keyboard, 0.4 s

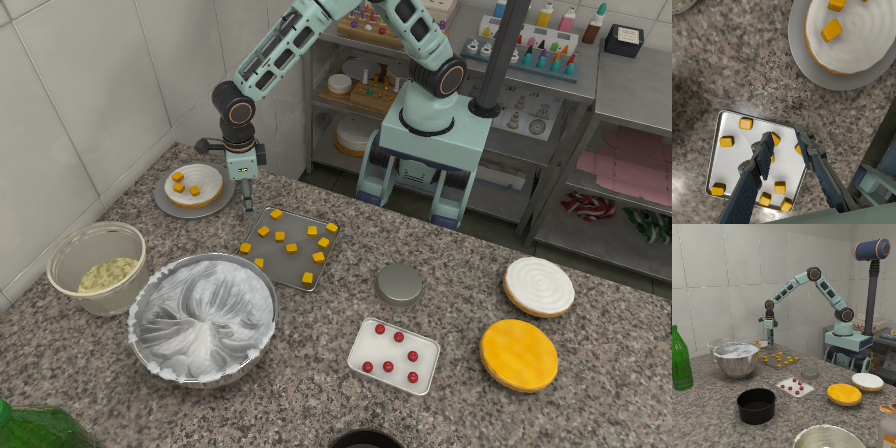R -178 824 763, 0 100 1, -20 -1 98, 36. Base. Camera 1784, 3 76 65, 100 -3 0

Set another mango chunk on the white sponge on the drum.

> d59 f16 s31 e8
